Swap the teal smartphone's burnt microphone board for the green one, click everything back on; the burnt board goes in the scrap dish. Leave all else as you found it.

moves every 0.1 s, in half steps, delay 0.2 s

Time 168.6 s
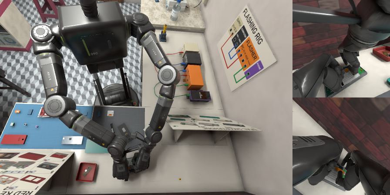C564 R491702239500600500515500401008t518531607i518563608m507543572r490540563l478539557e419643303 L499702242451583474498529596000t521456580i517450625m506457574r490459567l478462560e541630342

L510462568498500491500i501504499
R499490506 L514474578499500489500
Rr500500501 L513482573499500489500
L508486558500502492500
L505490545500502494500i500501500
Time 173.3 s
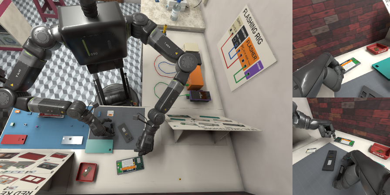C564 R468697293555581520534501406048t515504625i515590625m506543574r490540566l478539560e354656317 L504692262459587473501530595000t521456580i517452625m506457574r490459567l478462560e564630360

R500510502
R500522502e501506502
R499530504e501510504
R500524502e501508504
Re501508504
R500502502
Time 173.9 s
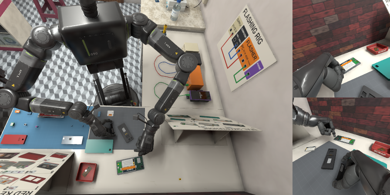C564 R468701293555581520534501406048t515504625i515590625m506543574r490540566l478539560e355657318 L504692262459587473501530595000t521456580i517452625m506457574r490459567l478462560e564630360

R500502502
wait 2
Rt499504499i500494500 L500498502
Rt499504500
hold
Rt499505500i499494500
Ri499494500
hold
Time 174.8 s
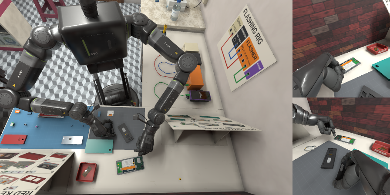C564 R468702293555581520534500406044t516506624i516586625m506543574r490540566l478539560e355658318 L504692262459587473501530595000t521456580i517452625m506457574r490459567l478462560e563630360

Rt499504500i500495500
Rt499502500i500497500
Rt500507500i501492500m500500499r500500499l501500498
Rt500513499i501487499m500500497r500500497l501500497
R499500504t500515499i501485499
R500498502t500516499i501485499m500500497r500500497l501500497
R500492502i501484499m500500497r500500497
R500486502m500500497l501500498
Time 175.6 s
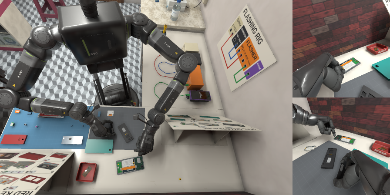C564 R468702293555581520534500406038t516510624i516582625m506543572r490540564l479539558e355658318 L504692262459587473501530595000t521456580i517452625m506457574r490459567l478462560e564630360

R500478502m500500497r500500497l500500498
R500474502
R500476502m500500497r500501497l500500498
hold
Rt502516498m500500497r500501498l500501498
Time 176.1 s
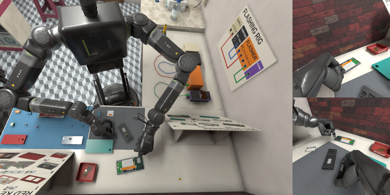C564 R468699293555581520534501406038t515510624i516582626m506544567r490540560l479539554e354656318 L504692262459587473501530595000t521456580i517452625m506457574r490459567l478462560e564630360

hold
hold
R505482487499502504500t501515499i500484498m500501499r499501499l500501499
R514468468496504509500e526476471
R526468438491506520500
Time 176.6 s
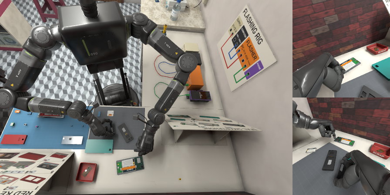C564 R468698293555581520534501406037t516511624i516582626m506544564r490541557l479540552e354656317 L504692262459587473501530595000t521456580i517452625m506457574r490459567l478462560e564630360

R533484416490506533500i502485498m500501499r500501499l500501499
R542492399488506538500
R543492393486508538500
R543494393486508538500e611464460
R541494395486510538500e615460467
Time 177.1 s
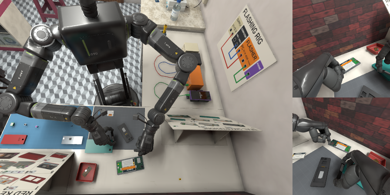C564 R473694277540591514530502405039t516510624i515581625m506545563r490542556l478542551e368650307 L504692262459587473501530595000t521456580i517452625m506457574r490459567l478462560e564630360

R540494399486508538500
R538496404487508536500
R533502417488506530500
R525508432489506526500
R514520458492504515500
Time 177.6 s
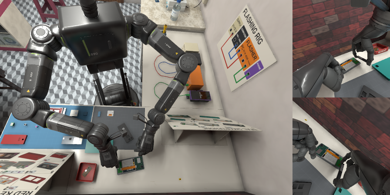C564 R481693251510599505523502403039t516510624i515581625m506545562r490542556l478542551e394642299 L504692262459587473501530595000t521456580i517452625m506457574r490459567l478462560e564630360

R504526483
R499524496
hold
R498500501498500500500
hold
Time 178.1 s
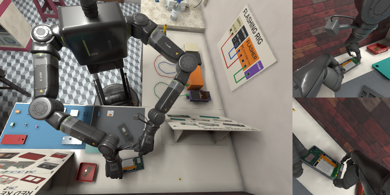C564 R484698241498600501520501402039t516510624i515581625m506545562r490542556l478542551e407641300 L504692262459587473501530595000t521456580i517452625m506457574r490459567l478462560e564630360

hold
R498508500
R499516498
R499520498500498500500
R498514500
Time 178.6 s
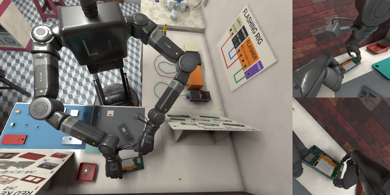C564 R483698241498600500520500402039t516510624i515581625m506545562r490542556l478542551e407642300 L504692262459587473501530595000t521456580i517452625m506457574r490459567l478462560e564630360

R498508501
hold
R500498502
R500498502
hold
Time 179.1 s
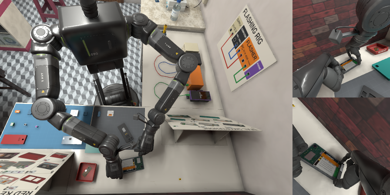C564 R483702240498600500521500402039t516510624i515581625m506545562r490542556l478542551e408643301 L504692262459587473501530595000t521456580i517452625m506457574r490459567l478462560e564630360

Rt500508500i500493500
Rt501500500i500499500
Rt500499500i500501500
Rt500498500i500502500
Rt500498500i500502500
Rt500497500i500502500
Ri500504500m500499504r500500503l501499503
